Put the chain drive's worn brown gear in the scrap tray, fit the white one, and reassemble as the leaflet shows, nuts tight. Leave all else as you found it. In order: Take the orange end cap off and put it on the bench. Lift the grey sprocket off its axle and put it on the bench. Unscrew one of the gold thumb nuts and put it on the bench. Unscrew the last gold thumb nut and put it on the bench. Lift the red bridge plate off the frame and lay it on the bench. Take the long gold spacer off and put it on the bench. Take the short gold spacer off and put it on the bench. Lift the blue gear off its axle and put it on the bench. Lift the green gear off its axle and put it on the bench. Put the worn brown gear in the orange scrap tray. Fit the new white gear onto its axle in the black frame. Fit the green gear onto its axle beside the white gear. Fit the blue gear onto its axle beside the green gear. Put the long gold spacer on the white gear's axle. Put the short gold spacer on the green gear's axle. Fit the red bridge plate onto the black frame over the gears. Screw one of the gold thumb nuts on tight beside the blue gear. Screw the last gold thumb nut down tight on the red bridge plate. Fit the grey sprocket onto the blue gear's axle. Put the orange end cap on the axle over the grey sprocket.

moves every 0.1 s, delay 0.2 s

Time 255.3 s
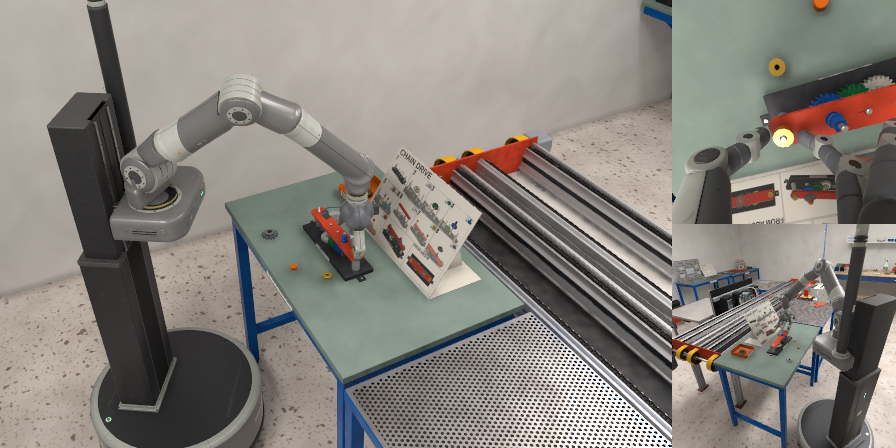C537 R517813634500600500475500597035t500470676i530623659m500528678r470624658e446680608

R499500500500449500500t500503500i500504497m500497500r500501499
R499501500500448500500t500505500m500495500e500515473
R499501500500448500500t500505500m500495500e500526460
R501500499500465500500t500502500m500495500e500522469
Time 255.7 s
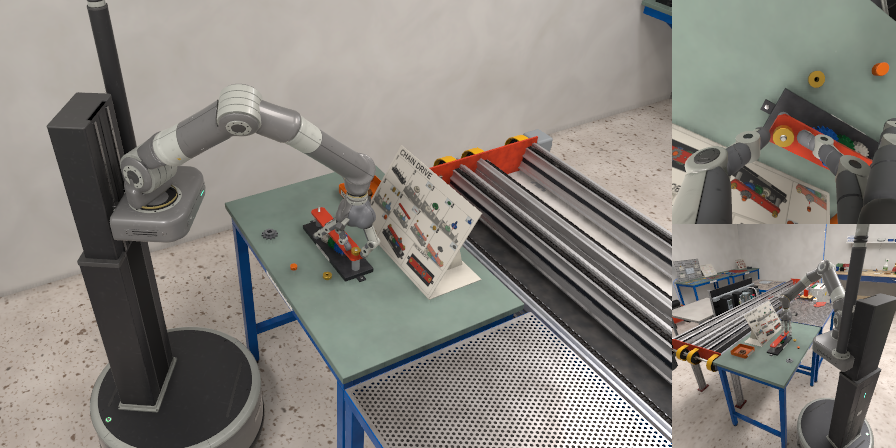C537 R517813633500600500413500550034t500470676i530624658m500528678r470624658e446683602

R501500500500487500500t500499500m500495500
Rt500502499m500498499
Rt500507498i500499501m500490497r500499500
R500500499500502500500t500513496i500495504m500483493r500496503
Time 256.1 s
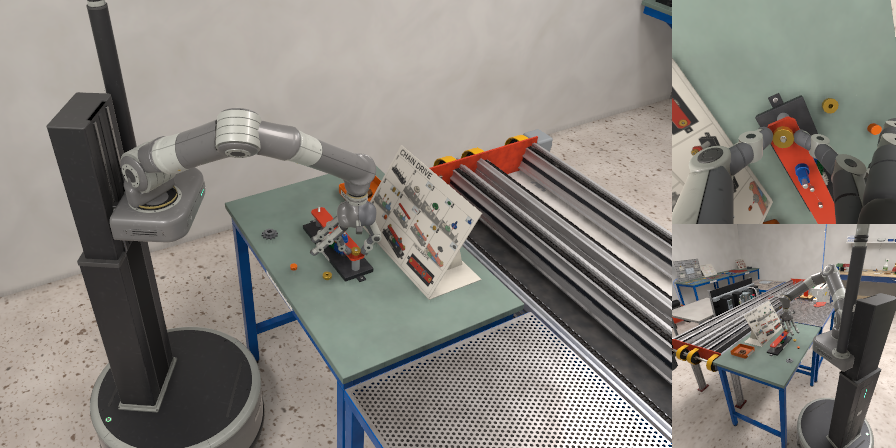C537 R517813633500600500400500499027t500473676i530623658m500523679r470623659e446691590

R500500500500520500500t500515495i500492507m500479491r500493506e500486518
R499500501500543500500i500491507r500494505e500471542
R500499501500553500500t500515495i500492506m500479492r500495504e500472545
R500499500500554500500i500492506m500480492r500495503
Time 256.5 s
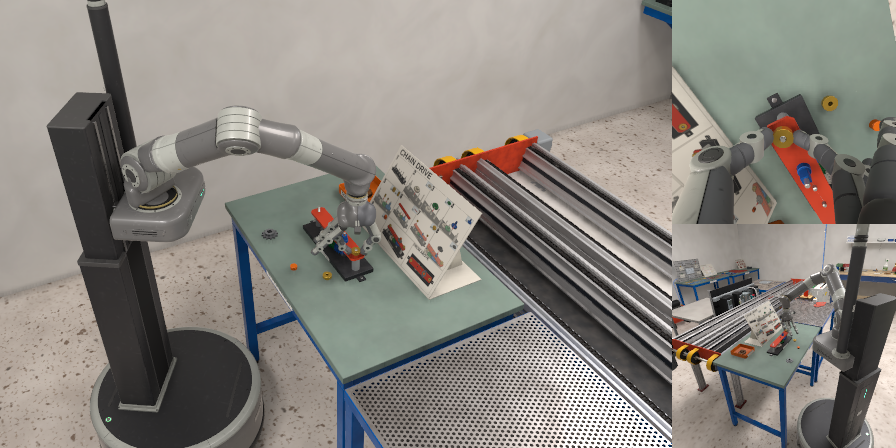C537 R517813633500600500401500512023t500475675i530619662m500521677r470615665e446689593

R500499500500553500500i500492505r500496503
R500499500500553500500t500514495r500498501
R501499500499554500500
R500499500500554500500i500495503m500479492
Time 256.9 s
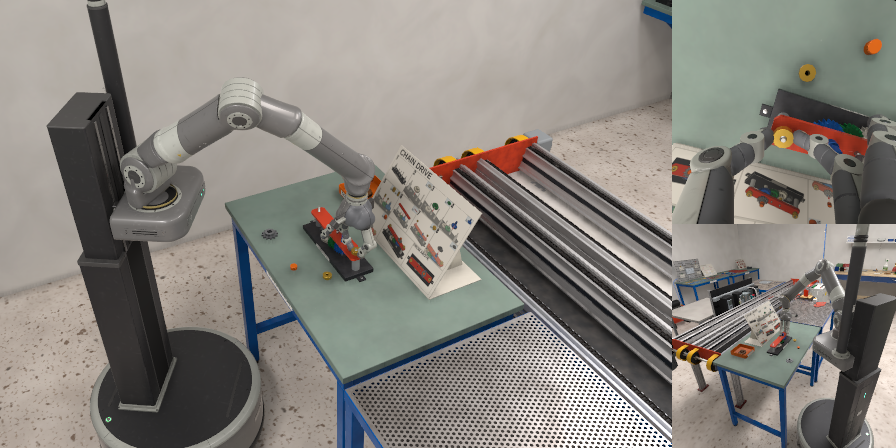C537 R517813634500600500441500581022t500475675i530609669m500521677r470607671e446680608

R500499500500554500500i500494503r500503498
R500499500500554500500
R501499499500555500500
R500499499500556500500i500496502
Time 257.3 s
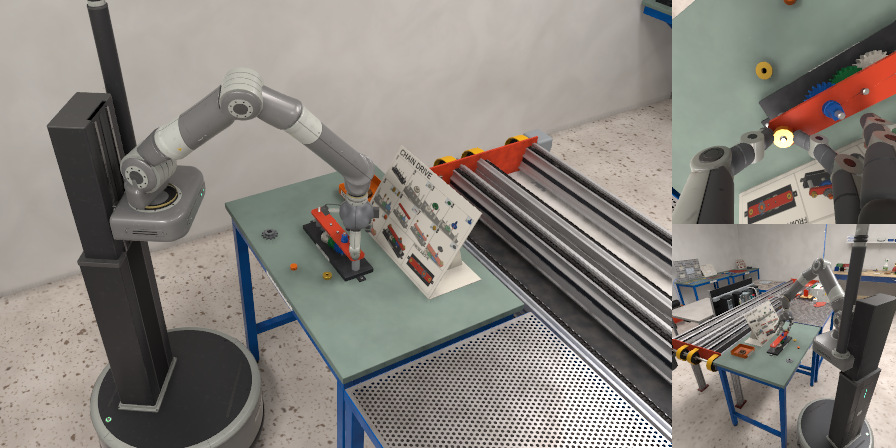C537 R517813634500600500520500598023t500475675i530603673m500521678r470604673e446678615

R500499499500556500500
R500499499500557500500
R500499499500557500500
R500499499500557500500
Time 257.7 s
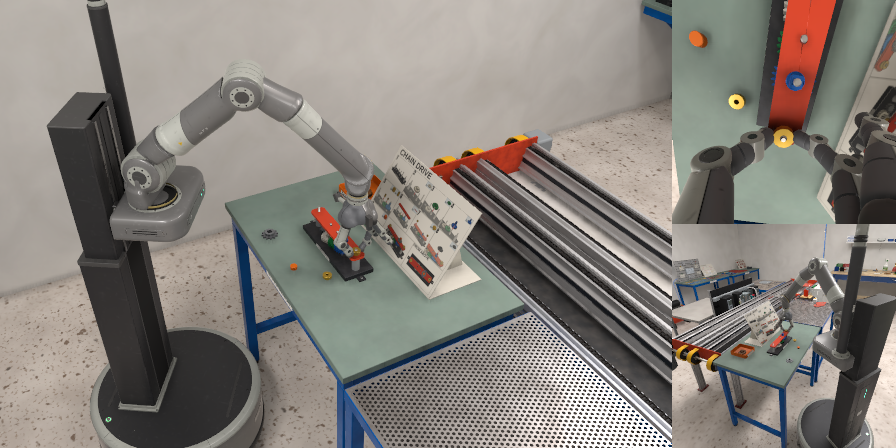C537 R518813634500600500587500549023t500475675i530598675m500521678r470605672e446676624

R500499499500557500500
R499499499500557501500
R499499499500556501500
R499499499499556500500
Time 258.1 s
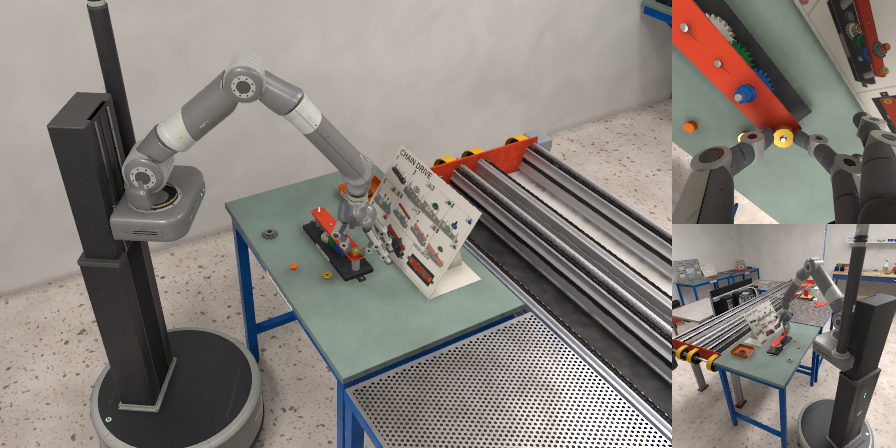C537 R518813634500600500593500464022t500475675i530597676m500521678r470605672e446675633

R499499499499557500500
R499499499500557500500
R499499499500557500500
R499499500500557500500
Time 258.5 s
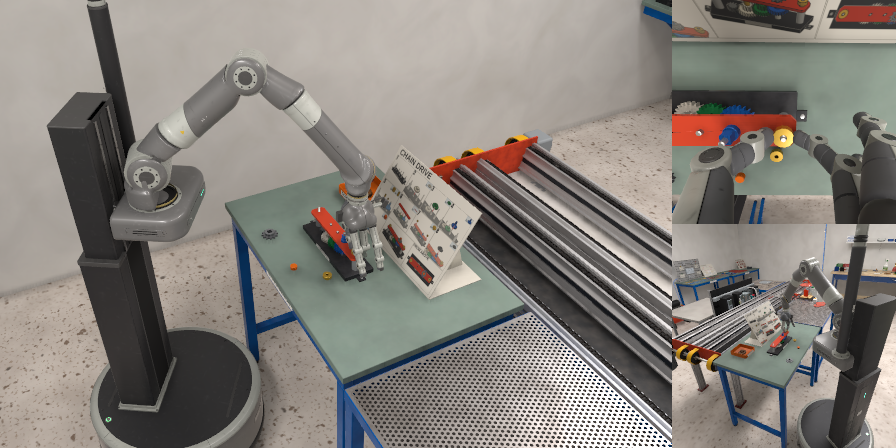C537 R518813633500600500532500405022t500475675i530597676m500521678r470605672e447676643

R499499500500557500500
R499499500499556500500
R499499500499556500500
R499499500500557500500e499508522
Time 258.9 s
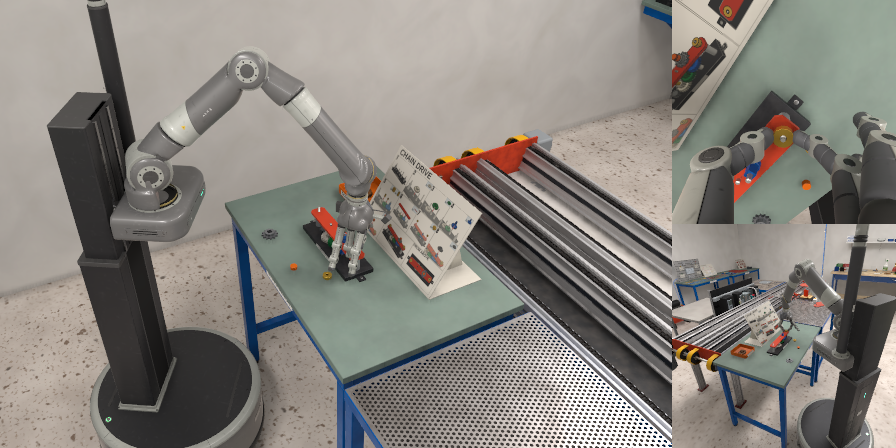C537 R518813633500600501447501415022t500475675i530597676m500521678r470605672e446678653

R499499500500557500500
R500499500500557500500
R500500501500548500500
R500500501499525500500
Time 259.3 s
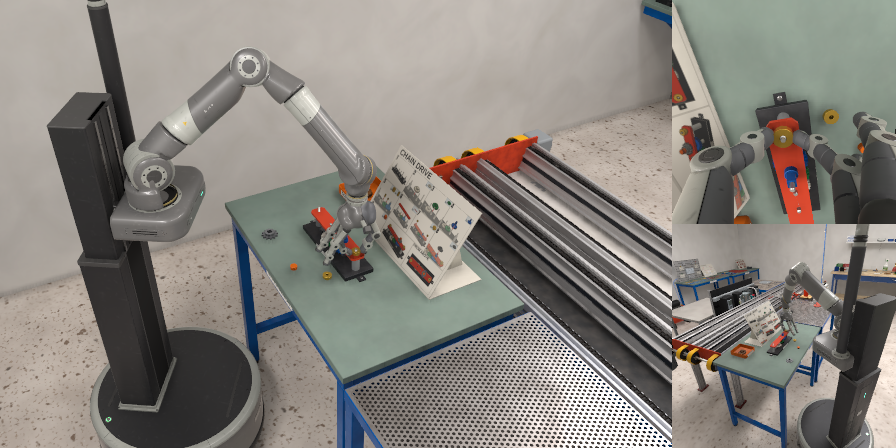C537 R517813633500600500401500486022t500475675i530597676m500521678r470605672e446682663

R500499500499507500500
R500499500500501500500
hold
Rt500509497m500487495r500502499
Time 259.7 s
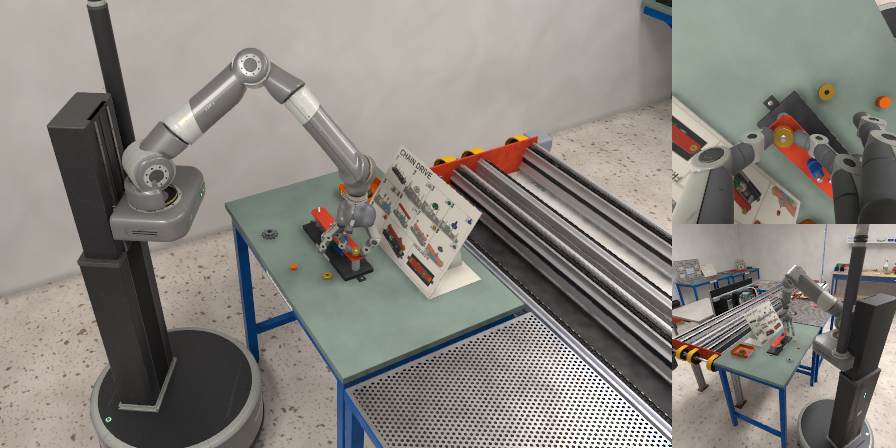C537 R517813634500600500404500530023t500475675i530597676m500521678r470605672e446685669

Rt500501500m500498500r500501500
Rt500499500m500501500
Rt500497500m500502500
Rt500496500m500503500
hold
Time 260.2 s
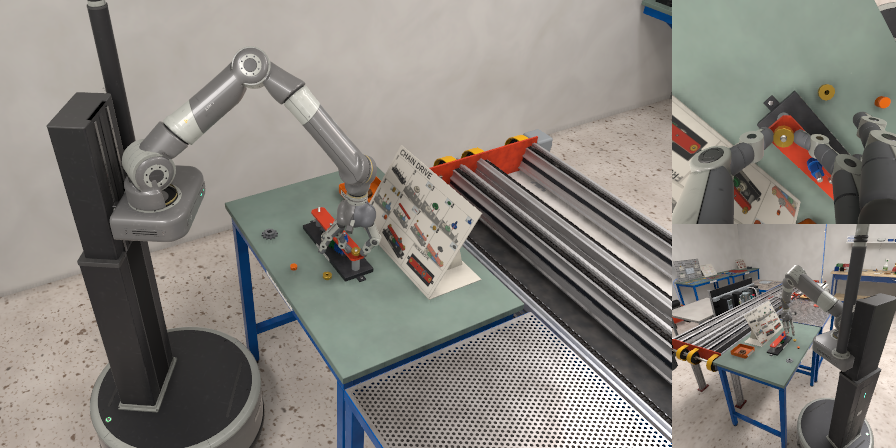C537 R517813633500600500404500529026t500474676i530597676m500523678r470605672e446685669

Ri500502499m500503500r500502499
Ri500515492m500503500r500508494
Ri500517490r500510493
Ri500515490r500515488
R499496500i500507495
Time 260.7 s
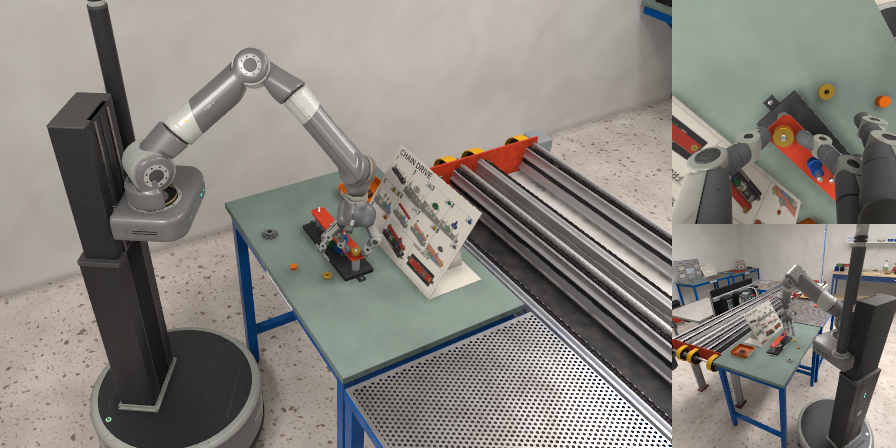C537 R517813634500600500405500530033t500470676i530601674m500527678r470606671e446685669

R498485499i500513489r500510492
R496479498500493500500i500514488
R491484497500477500500i500510491r500503497
R488493496500463500500i500507494
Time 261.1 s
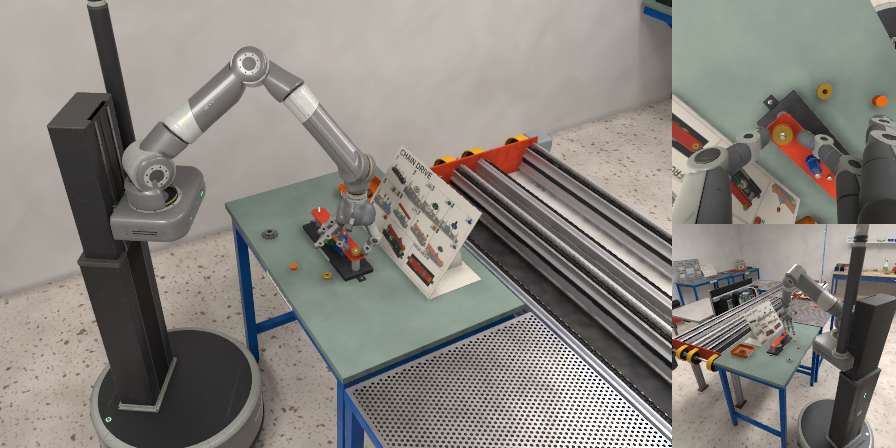C537 R517810634500600500405500530035t500470676i530614666m500528678r470621660e445684669

R487498495500454500500r500501499
R486501495500450501500i500503497r500503497
R486503495500449501500i500504496r500503497
R486505495500449500500i500504496r500505496
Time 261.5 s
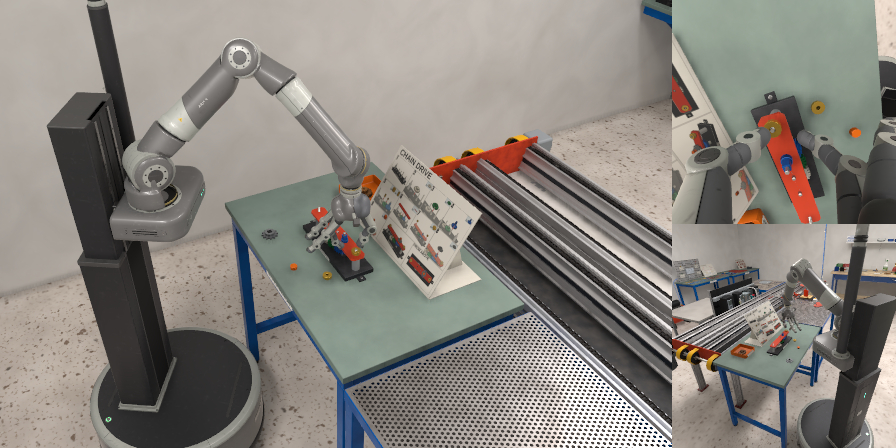C537 R512806632501600500402501479035t500470676i530621660m500528678r470620661e441675662

R486506495500449500500i500503497
R486506495500449500500i500503497r500505496
R487507496500450500500e497492473
R489507496500450501500i500503497
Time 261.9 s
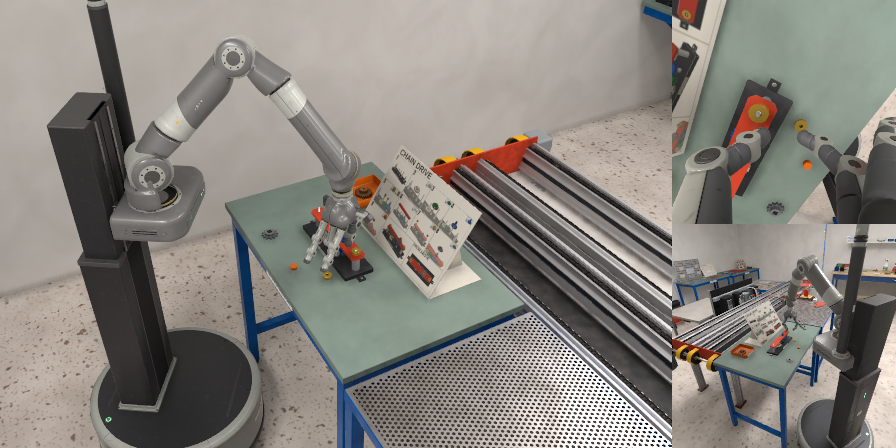C537 R506808630500600500446500416035t500470676i530620661m500528678r470622659e439670652

R490507496500449501500i500503497
R489512497501455500500i500506495
R487521496501470500500i500507494
R486527495500483500500i500508493
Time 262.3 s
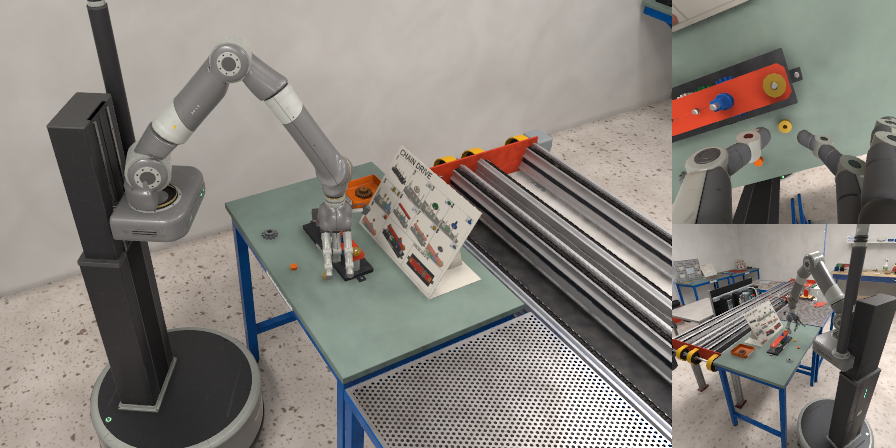C537 R501811628500600499521499402035t500470676i530618663m500528678r470625657e438667641

R491527497500493500500i500503497
R496520499
R499510499
hold
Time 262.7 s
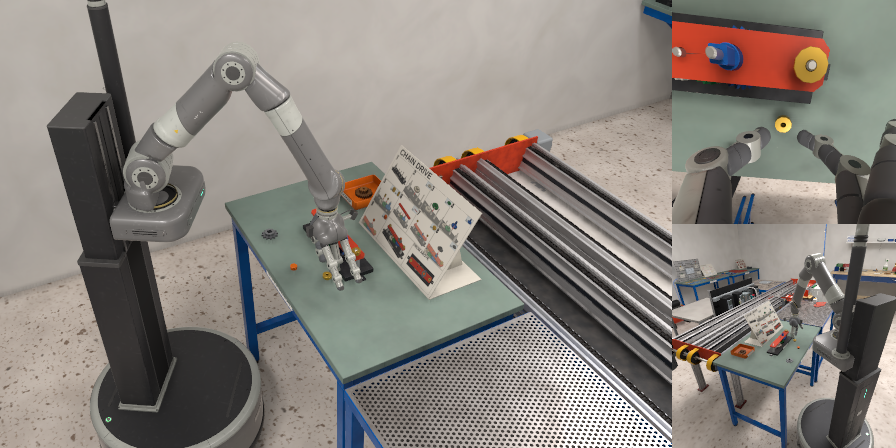C537 R496822626500600500551500414035t500470676i530625657m500528678r470625657e442670636

hold
hold
hold
R500507500
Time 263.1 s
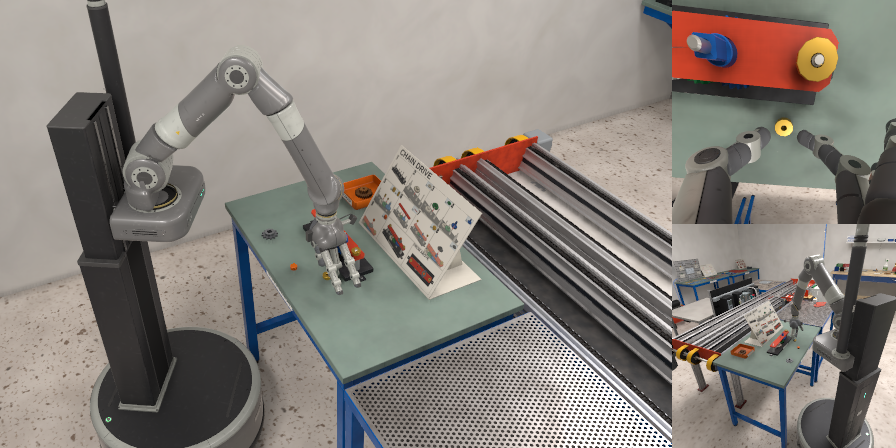C537 R496824626500600500551500414035t500470676i530624657m500528678r470625657e443672636

R500514500
R501516500500501500500
R500513500t500504500m500495500
R499508500t500505500m500494500
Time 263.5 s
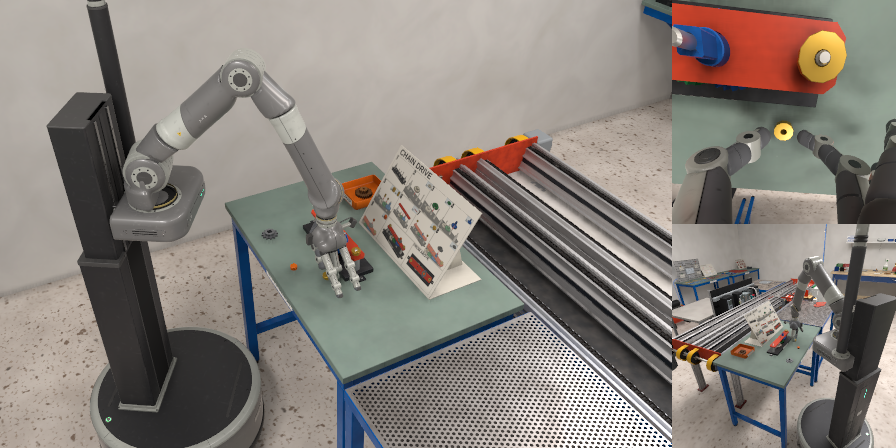C537 R496828626500600500550500414035t500470676i530624657m500528678r470625657e445674635

Rt500505500
Rt500505500m500494500
Rt500501500m500499500
Rt500505498i500498502m500491497r500498502
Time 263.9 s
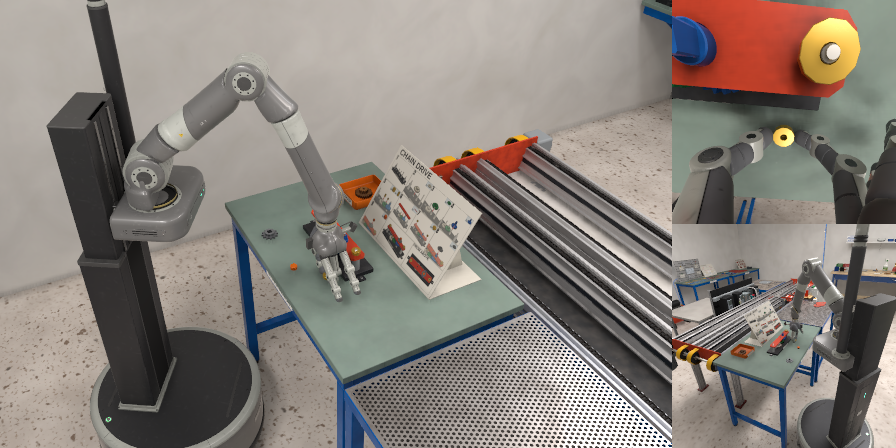C537 R496831626500600500550500413026t500474676i530624657m500523678r470625657e447676635

Rt500510496i500493506m500483493r500494505
Rt500514494m500477490r500493506
R500499500t500514495i500492506m500478491r500493506
R500493500i500492506r500492506
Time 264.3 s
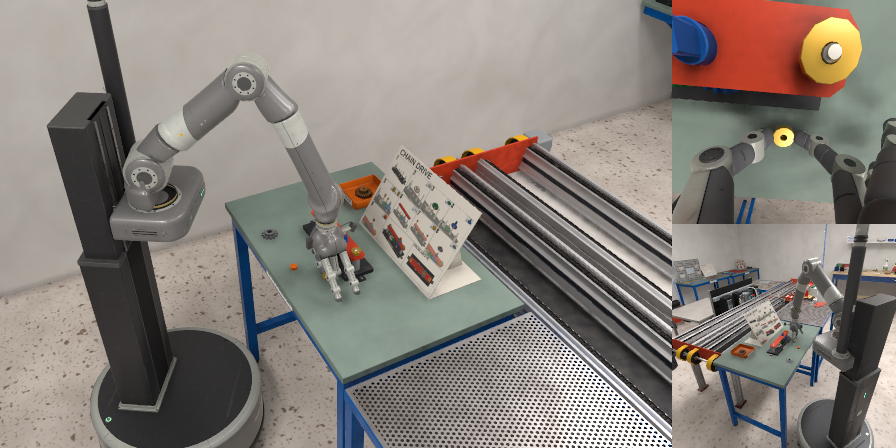C537 R496831626500600500550500413023t500475675i530621660m500521678r470621660e447676635

R500485501i500492506r500492506
R500473505i500492505r500492506
R500462509i500492505r500492505
R498457517i500492505
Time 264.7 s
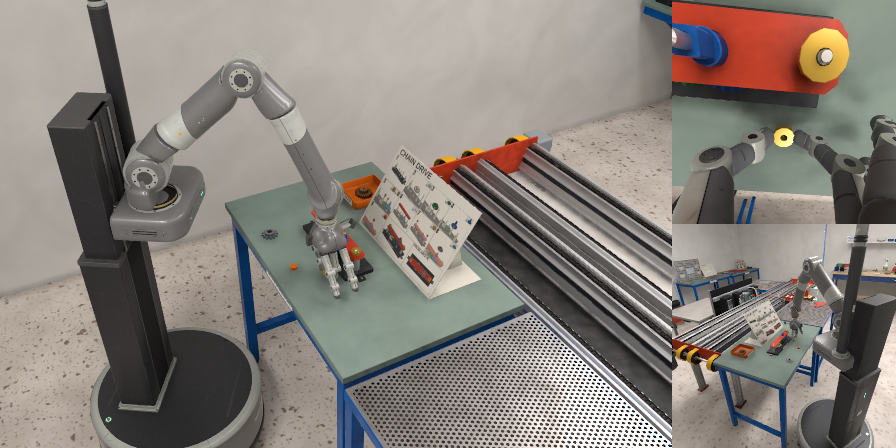C537 R496826627500600500550500413022t500476675i530612667m500521678r470612667e445674636

R496460525500497501500i500492505r500497502
R497471524500483501500i500492504r500495502
R498482519500467501500
R499489514500456501500
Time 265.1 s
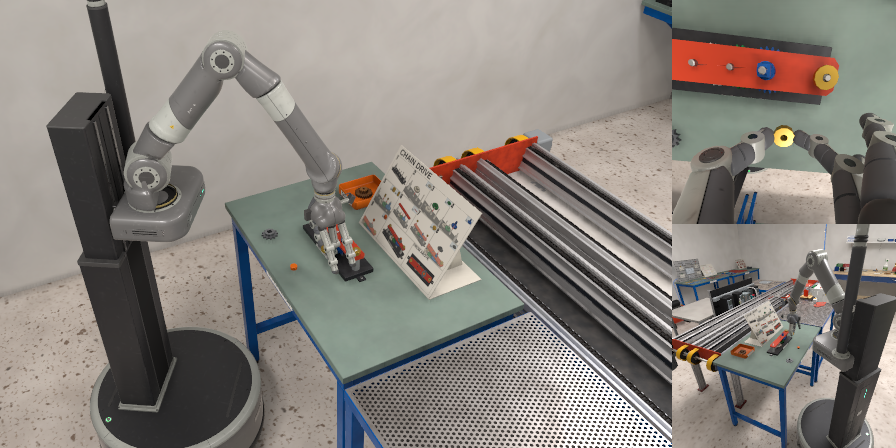C537 R495809635500600500554500416022t500476675i530602673m500521678r470606671e434664640

R499491513500450500500i500496501r500495502
R498491514500449500500r500494503
R498491515500449500500
R498493516500449501500
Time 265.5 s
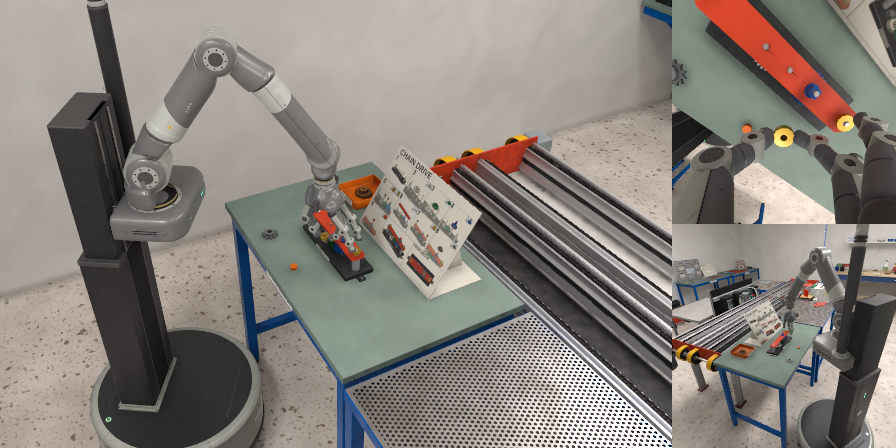C537 R494804642500600500595500470022t500476675i530595676m500521678r470599674e429661638

R498493516500449501500
R498493517500449500500
R498493518500449500500
R498494519500449500500
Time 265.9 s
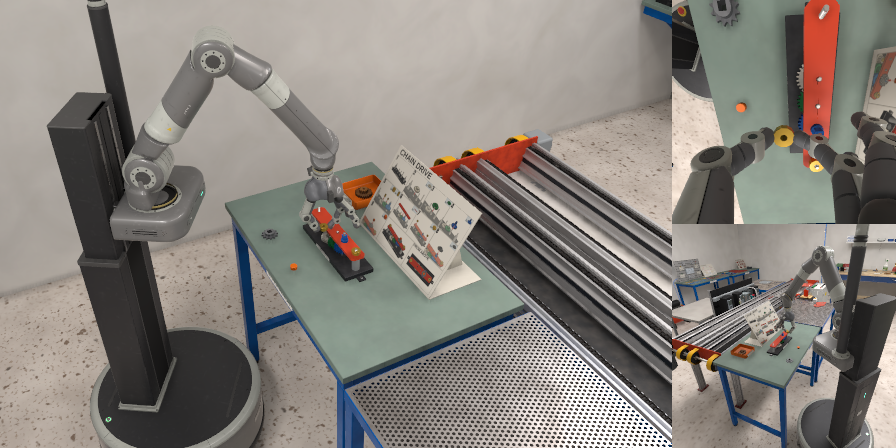C537 R493801649500600500589500546022t500476675i530594676m500521678r470595676e428659634

R498495519500448500500
R497495520500448501500
R497495520500449501500
R498496521501449500500
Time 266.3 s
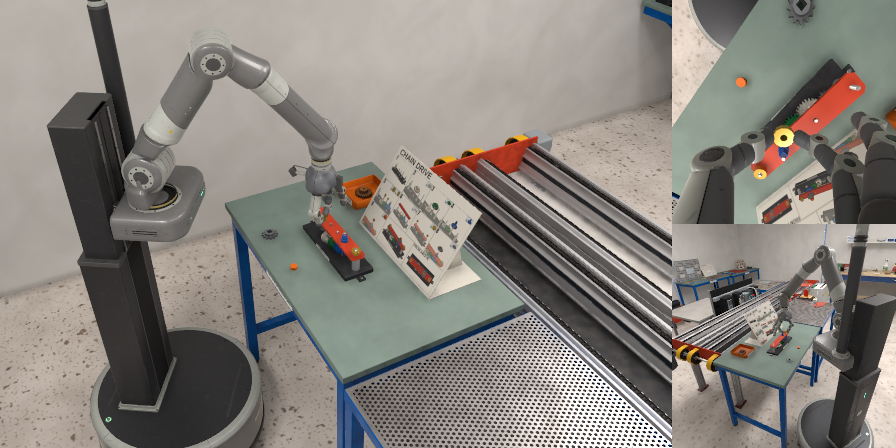C537 R492798657500600500528500596022t500476675i530594676m500521678r470595676e427659631

R497496522501449500500
R497496522500449500500
R497497522500449500500
R498498521500449500500
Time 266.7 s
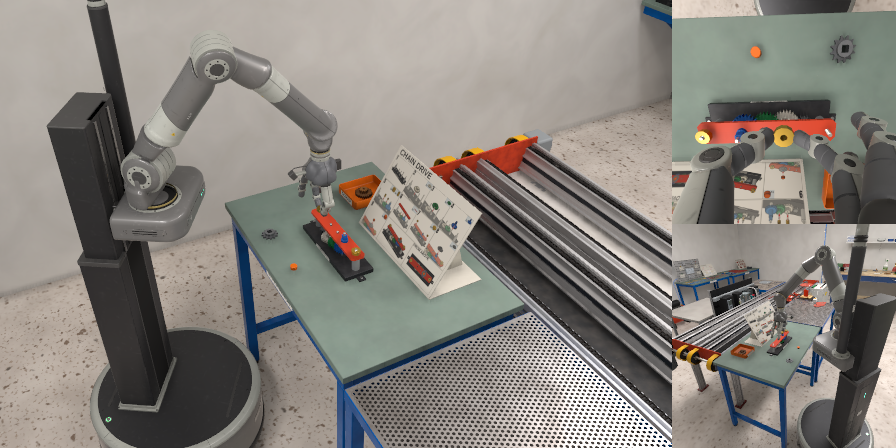C537 R491796667500600500452500588022t500476675i530594676m500521678r470595676e429660628

R498499520500449500500
R498500518500449500500
R497502517500449500500
R498503516501448500500
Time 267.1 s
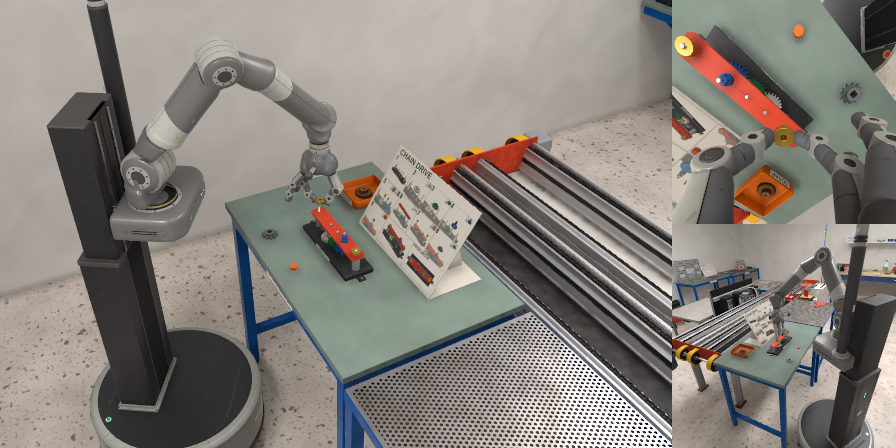C537 R490796676500600500404500528022t500476675i530594676m500521678r470595676e432663626

R498504515501451500500
R498510518500463500500
R498517521500477500500e519517505
R498523517500489500500e519517505
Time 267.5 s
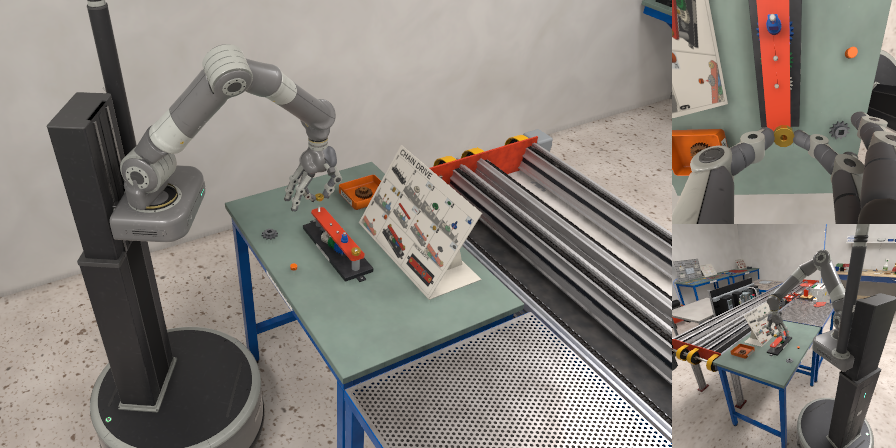C537 R489797683500600500411500454022t500476675i530594676m500521678r470595676e437667623

R499522508
R499513503
hold
hold
